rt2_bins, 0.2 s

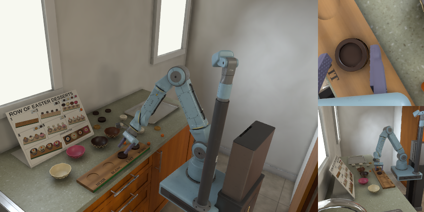R 451 242 60, 17 67 -72, 97 -24 0, 61. Base. Camera -422 1034 884, 56 -71 -43, -76 -64 7

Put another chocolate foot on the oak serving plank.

0 154 116 142 125 129 114 26 128 128 128
